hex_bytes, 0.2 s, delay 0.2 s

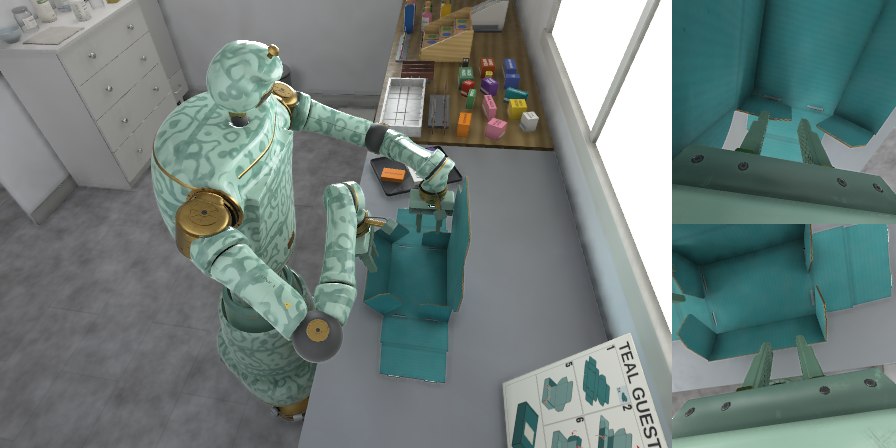R 34 797 644, 29 96 -3, -16 2 -99, 32. L 195 844 789, 1 100 0, -99 1 17, 40. Base. Camera 927, -5 72 70, 100 7 0

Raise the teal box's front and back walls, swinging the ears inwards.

7E58C888A8027EC7F9B49800800800800800800A31800800800
